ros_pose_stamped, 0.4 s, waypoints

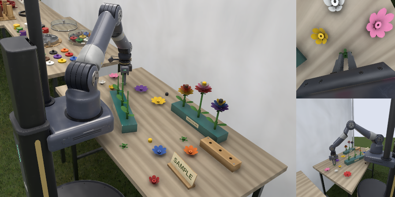R 481 364 26, 0 1 -100, 45 89 1, 15. Base. Camera -359 -1013 876, 52 69 -51, 82 -57 6
pose: {position: {x: 0.4808, y: 0.3643, z: 0.0258}, orientation: {x: -0.234, y: -0.972, z: -0.003, w: 0.002}}
gripper: {position: 0.0151}
base: {forward: 0.0000, left: 0.0000, turn_left: 0.000}

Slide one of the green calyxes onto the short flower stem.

pose: {position: {x: 0.4246, y: 0.2679, z: 0.1430}, orientation: {x: -0.013, y: -1.000, z: -0.004, w: -0.002}}
gripper: {position: 0.0126}
